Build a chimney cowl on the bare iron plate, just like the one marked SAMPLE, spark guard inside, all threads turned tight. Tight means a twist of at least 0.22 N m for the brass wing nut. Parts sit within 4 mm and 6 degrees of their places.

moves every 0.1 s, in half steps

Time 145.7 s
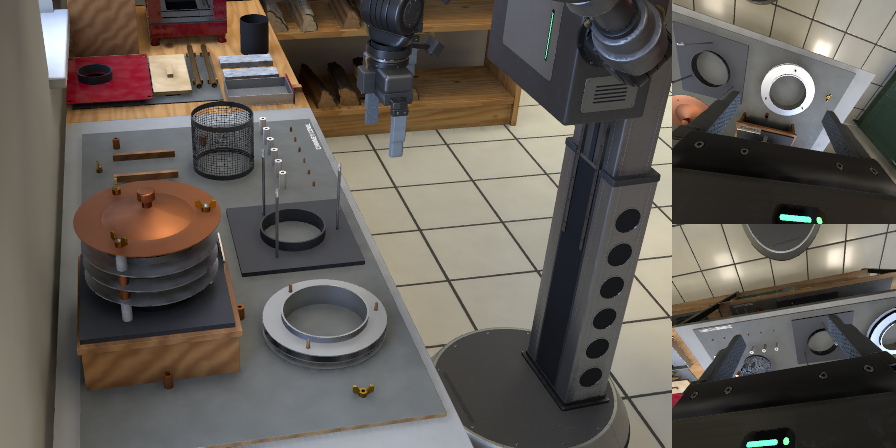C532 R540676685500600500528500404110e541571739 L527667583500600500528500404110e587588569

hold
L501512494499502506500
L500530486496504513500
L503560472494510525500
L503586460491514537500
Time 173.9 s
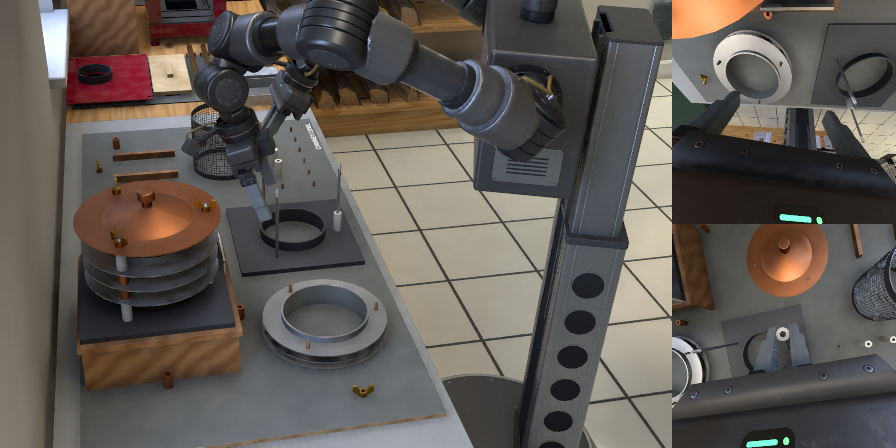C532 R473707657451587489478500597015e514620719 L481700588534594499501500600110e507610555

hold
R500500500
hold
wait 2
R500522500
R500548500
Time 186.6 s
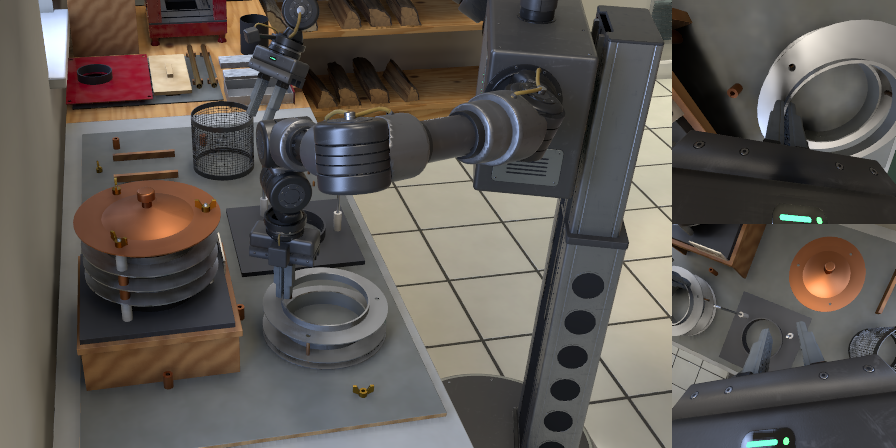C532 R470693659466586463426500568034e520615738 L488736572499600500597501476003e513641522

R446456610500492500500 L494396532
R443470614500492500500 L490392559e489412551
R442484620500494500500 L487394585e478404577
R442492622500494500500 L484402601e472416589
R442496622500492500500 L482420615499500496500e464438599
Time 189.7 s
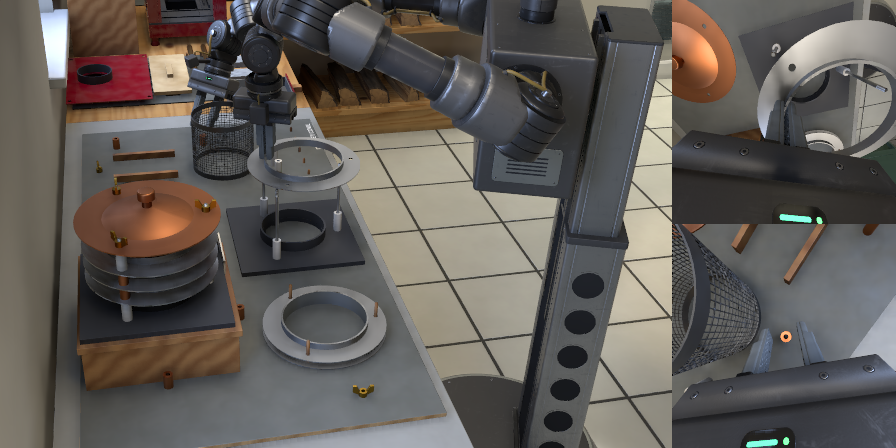C532 R431742738473587458416500554034e514661752 L476708642503600499597497476003e498618588

hold
hold
hold
L486502508
L475508514498500500500
L475510516
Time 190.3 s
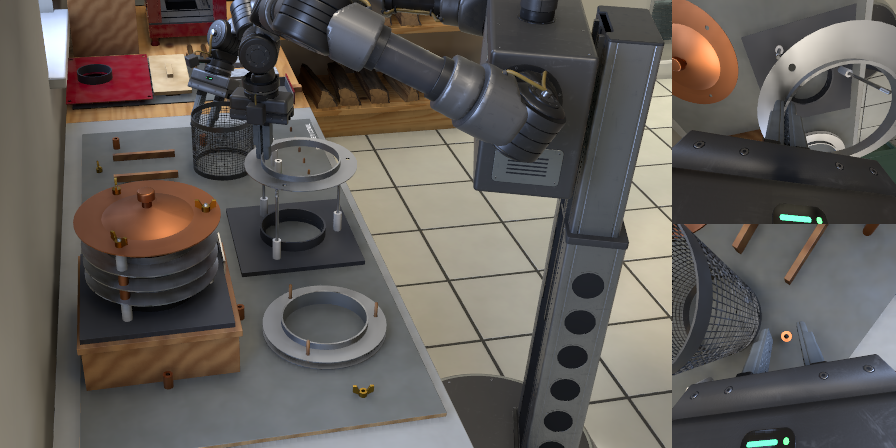C532 R432741738473587458416500554034e514661752 L474709643503600499597497476003e497619590

L482508511
L491504505
hold
L502504500
L502510500
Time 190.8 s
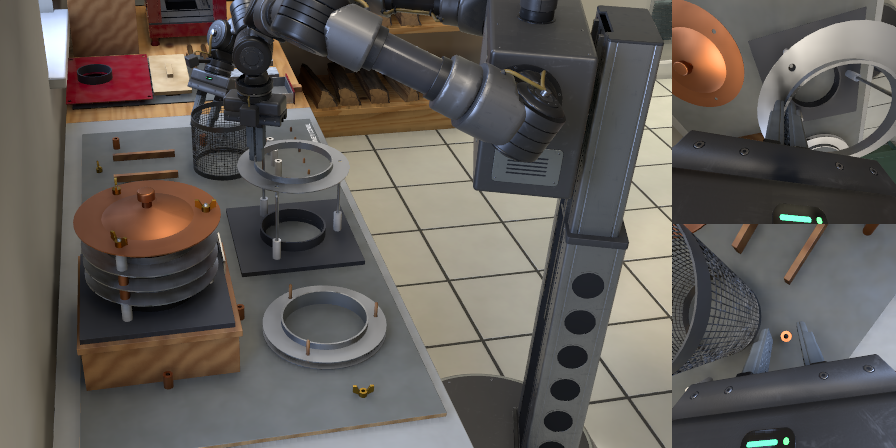C532 R432741738473587458416500554034e514661752 L471711645502600499597498476003e497620593

L502508500
L502502500
hold
hold
L502518498
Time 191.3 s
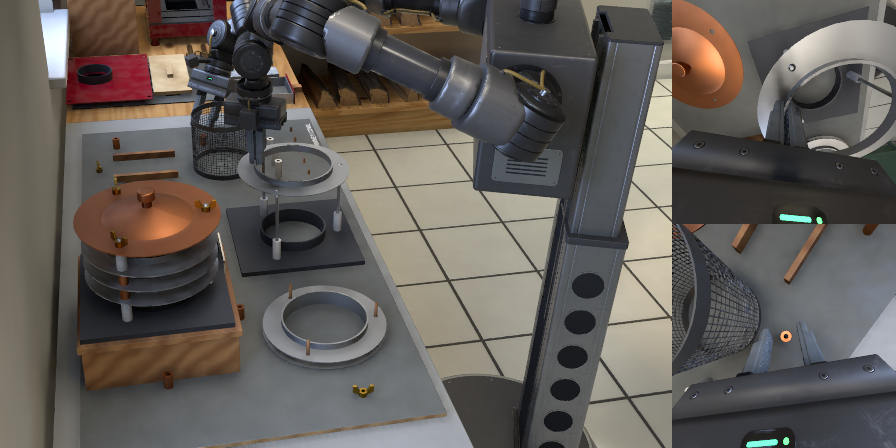C532 R432742738473587458416500554034e514661752 L471712645502600499597498476003e496621593

L502544498
L502570498
L502580500
L502582500
L502578500
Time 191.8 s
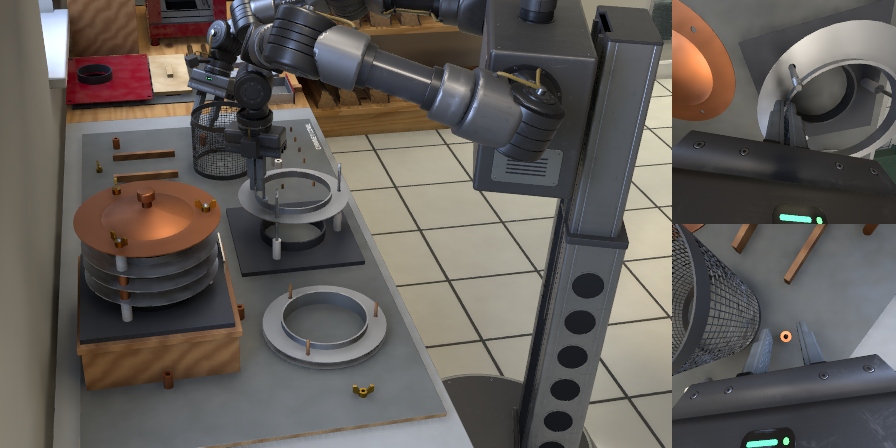C532 R431742738473587458416500554034e514661752 L471729645502600499597498476003e493632594

L502562498
L502542498
L502520498
L502508500500500500514
hold
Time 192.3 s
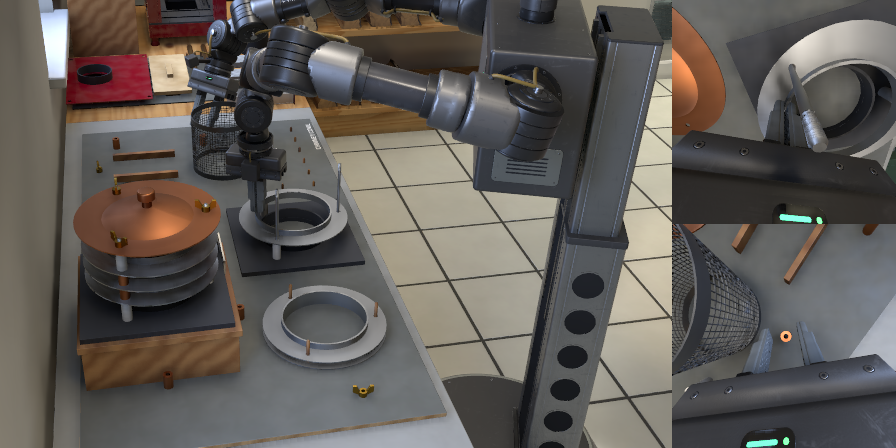C532 R432742739473587458416500554034e514661752 L471739645502600499597498476003e491640595

hold
hold
hold
hold
R500512500 L500476500
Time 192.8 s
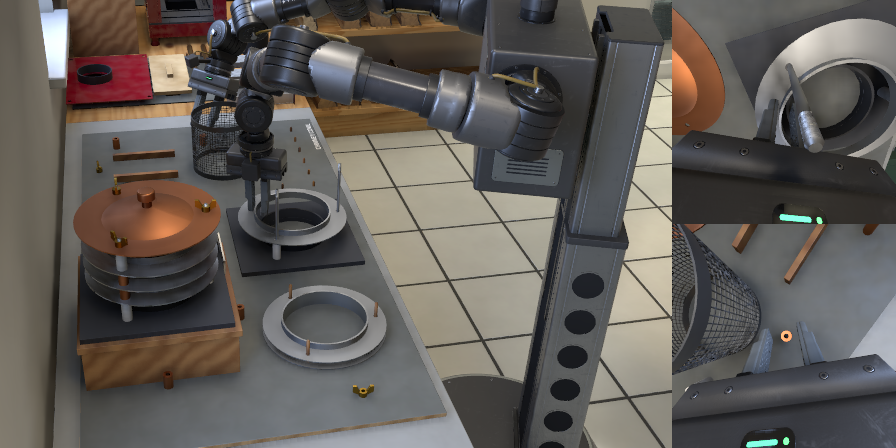C532 R432742738473587458416500554034e515661752 L472739645502600499597498476017e491640595

R500524500 L500452498500498500500
R502530502 L499430492502496500500
R502526502 L503422480504494501509
R502516500 L506408465510490500500
R500506498500500500466 L509400447514486498500e521434402
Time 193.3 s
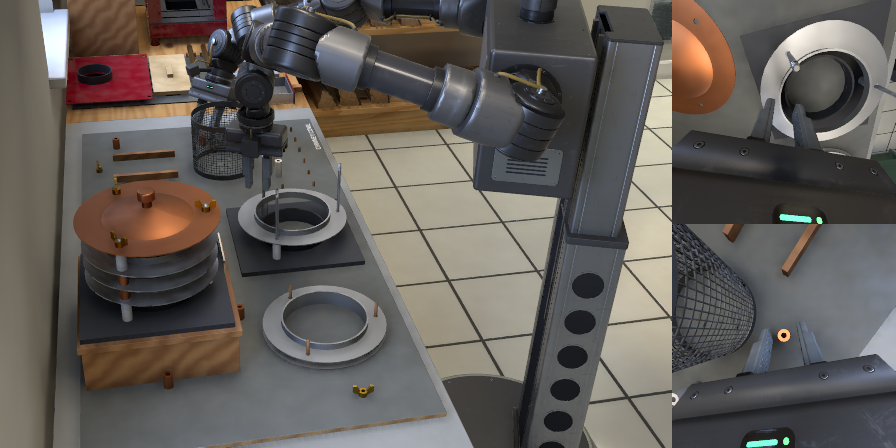C532 R432748739473587458416500554034e514666751 L472723641502600502598499480026e493628587

L511404425519484497500
R500494498 L512416407519482497500
R502476500 L515446391521484498500
R500450500 L517478381518484499500
R500416502 L518504373518486499500
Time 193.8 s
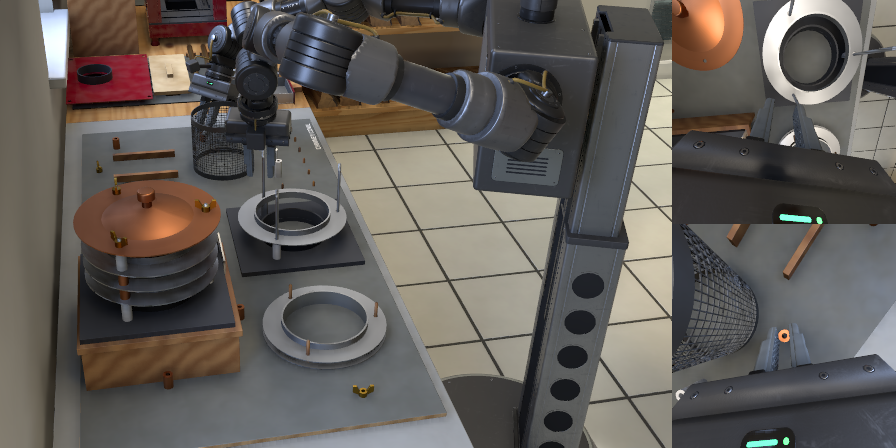C532 R432743739473587458416500554014e514662752 L475706618501598519600500494026e502621551

R500388498e507424516 L521516370518488499500
R505374495e511416516 L521522370516490499500
R512372488500498500500 L521524372516490499500
R527380474500494500500 L518524373516490499500e591548384
R542392457498492498500 L518526373516488501500
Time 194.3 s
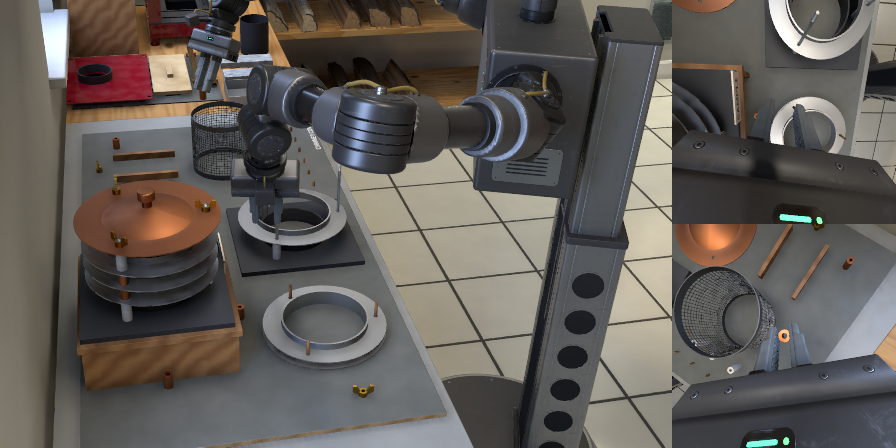C532 R434714736473587458415499552014e519641758 L480711585499594534600500504026e522633516

R560418433498488498500 L520524374516488501500
R571440419500486498500 L520524374516488501500
R581468411500484500500 L518524373516490501500
R584484405498484500500 L516526375516490503500
R586496403498484498500 L514526373516488503500
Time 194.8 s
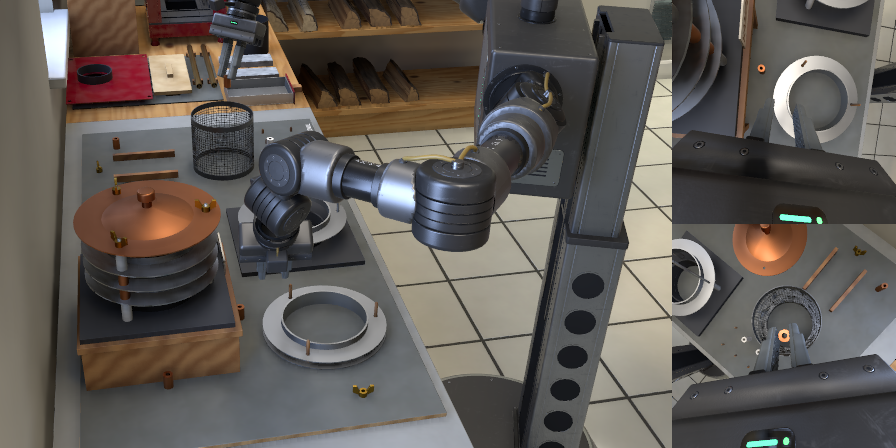C532 R451700716478587455409499542014e528628766 L484717553493588547599500513026e546648497

R586498403498484498500 L506528375516488503500
R586502401500482498500e508484501 L480534383514490502500
R586502403500482500500 L449538398512492502500
R584502403498484500500 L414540426508494501500
R584502405498484498500 L388540454504496501500
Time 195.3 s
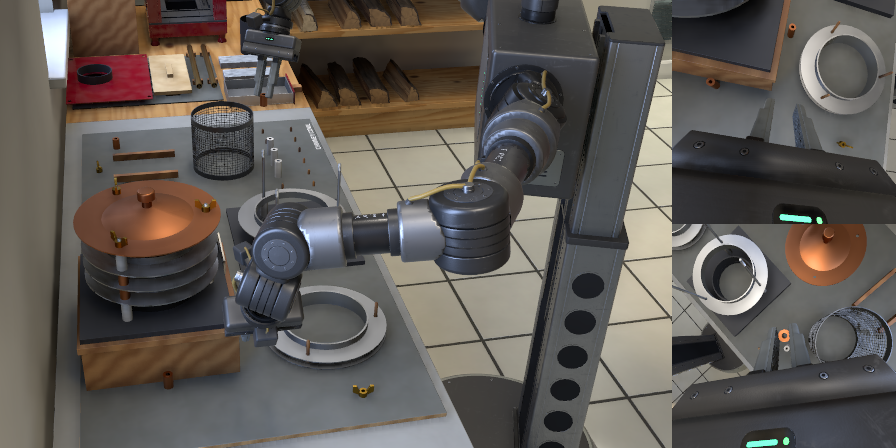C532 R473700692485587453404499529014e530625766 L477725526487581557598500522026e547652497

R584502405498484498500 L374538478
R584500405500484500500 L372538492
R586500401498482500500e477486455 L382542504
R586500401498482500500 L401546511e393552599
R586500405500484498500 L436548517
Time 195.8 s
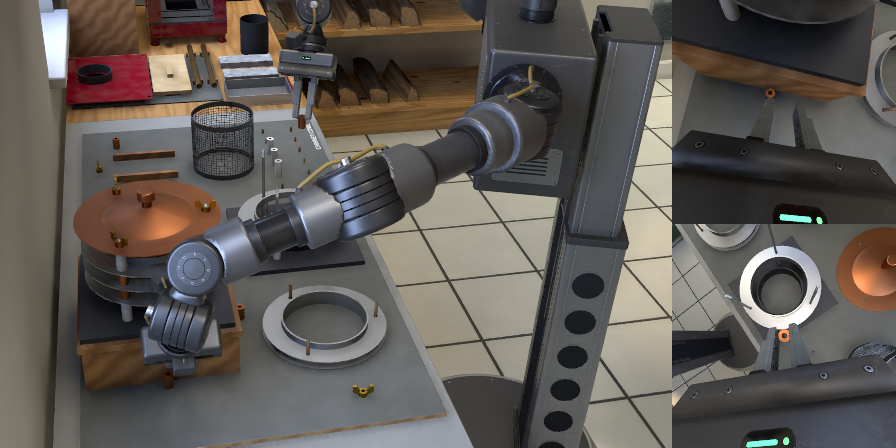C532 R494700668492587451401499515014e525622757 L449735523487581558598499522026e514657519

R583500407500484498500 L466546522
R573502419500486500500 L487532518
R560510433498488500500
R540522456
R522528478500496500500
